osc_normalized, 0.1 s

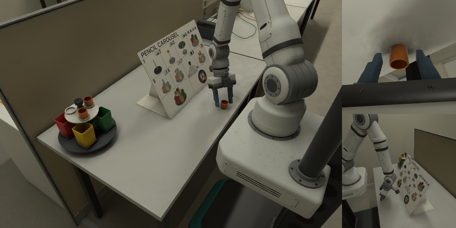R 296 -153 26, -35 22 -91, -54 -84 0, 57. Base. Camera -9 670 703, 44 -61 -66, -81 -58 -1

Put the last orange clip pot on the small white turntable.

[0.000, 0.000, 0.000, 0.000, 0.000, 0.000, 0.50, 0.000, 0.000, 0.000]
